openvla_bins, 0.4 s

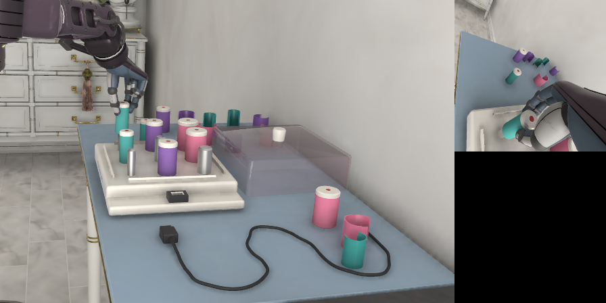R -210 -87 1199, -7 95 31, 49 -24 84, 20, tips 13 22 104, 20 56 105, 5 54 105, -8 35 47, -18 35 42. Base. Camera 418, 7 -95 -30

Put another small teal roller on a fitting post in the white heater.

126 151 135 128 128 128 16 128 128 128 128 128 128 128 128 128 128 128 128 128 128 128 128 128 128
